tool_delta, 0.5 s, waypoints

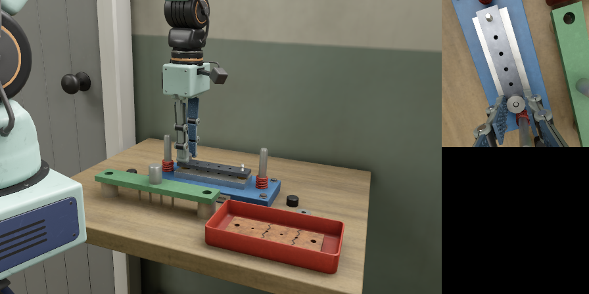R -63 273 800, 0 100 0, -39 0 -92, 26. Base. Camera 355, 1 31 95, 100 -3 0

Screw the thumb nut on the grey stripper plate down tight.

R499503499500500613474
